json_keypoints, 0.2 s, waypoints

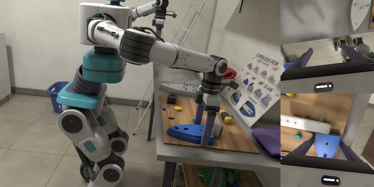R 467 -369 28, 0 0 -100, 2 -100 0, 113. L 299 356 211, 0 0 -100, 0 -100 0, 128. Base. Camera 229 -1128 451, 0 93 -36, 99 4 10
{"right": {"points": [467.2, -368.6, 148.1, 466.2, -302.3, 28.0, 468.7, -435.4, 28.2]}, "left": {"points": [299.5, 355.8, 331.3, 299.5, 281.8, 211.3, 299.5, 429.8, 211.3]}, "base": [0.0, 0.0, 0.000]}

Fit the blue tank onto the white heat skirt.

{"right": {"points": [467.2, -368.6, 148.1, 466.2, -322.2, 28.0, 468.8, -415.3, 28.2]}}
